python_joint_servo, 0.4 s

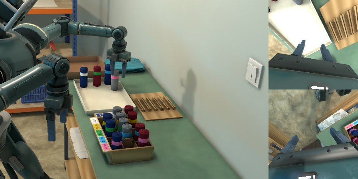R joints 112 74 -89 126 -71 104 -126, 329 -297 281, 0 0 -100, 0 100 0, 110. L joints 82 85 -81 95 90 -91 -103, 397 502 163, 0 -1 -100, 92 -38 1, 54. Torso joints 373. Base. Camera 669 -1400 921, -9 91 -40, 99 12 6
right.servo_j([1.959, 1.295, -1.550, 2.203, -1.244, 1.821, -2.190])
right.gripper.move(0.110)
left.servo_j([1.430, 1.483, -1.408, 1.659, 1.567, -1.589, -1.789])
left.gripper.move(0.054)
torso.move(0.373)
base.move(0.000, 0.000, 0.000)

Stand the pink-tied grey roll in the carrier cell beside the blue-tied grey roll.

left.servo_j([1.386, 1.545, -1.384, 1.388, 1.569, -1.562, -2.122])
